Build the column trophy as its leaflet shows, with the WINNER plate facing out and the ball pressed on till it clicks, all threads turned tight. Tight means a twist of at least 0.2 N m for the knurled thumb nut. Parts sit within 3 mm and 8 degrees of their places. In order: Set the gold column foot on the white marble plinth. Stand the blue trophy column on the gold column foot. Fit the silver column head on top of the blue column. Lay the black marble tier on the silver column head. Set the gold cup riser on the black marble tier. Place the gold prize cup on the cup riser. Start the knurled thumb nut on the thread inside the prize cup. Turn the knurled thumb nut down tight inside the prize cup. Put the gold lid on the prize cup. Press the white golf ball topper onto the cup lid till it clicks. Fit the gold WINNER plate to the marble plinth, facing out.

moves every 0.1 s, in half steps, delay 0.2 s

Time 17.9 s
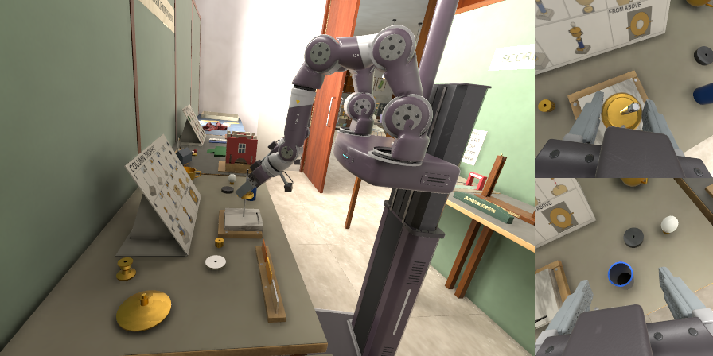C520 R501587520435575508513500599094e544473515 L487597458441576526540500592056e533486439

L504552499
L504536499
L502522498
L502516498
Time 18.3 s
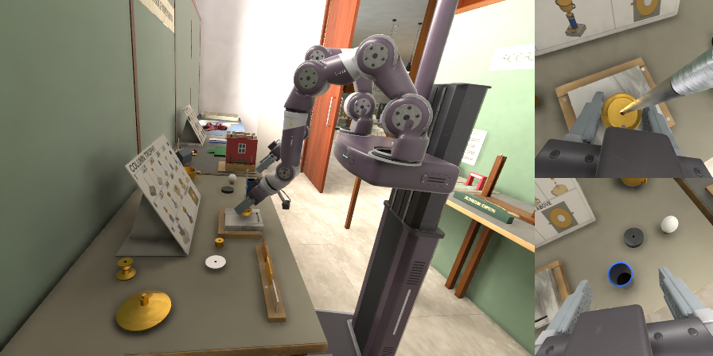C520 R501587520435575508513500599094e544473515 L488609458441576526540500592056e530497440

L502508498
hold
hold
L502500498500500500523
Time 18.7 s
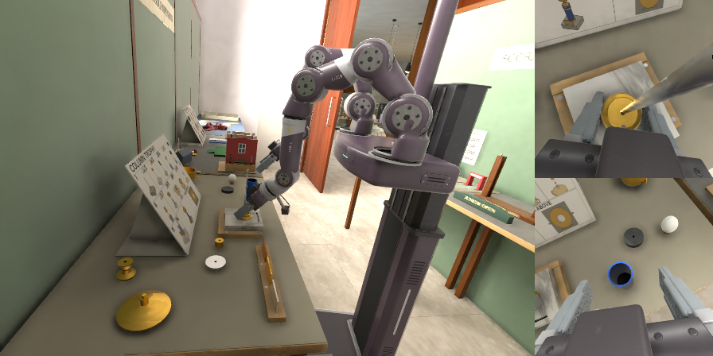C520 R501587520435575508513500599094e544473515 L488611458440576526540500592056e530499441

hold
hold
hold
hold
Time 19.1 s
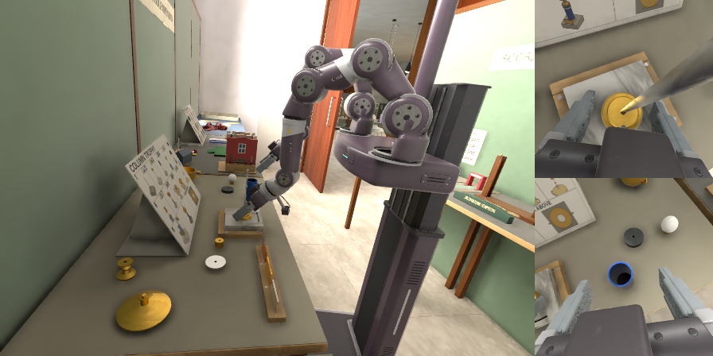C520 R501587520435575508513500599094e544473515 L488612458440576526540500592079e530499441

hold
R505514497500500500484 L513484494
R509534494500498500500 L527468489
R514556488500496500500 L534458482
R517572487500496500500 L537460478498498498500
R517572487500496500500 L533474467497494493500
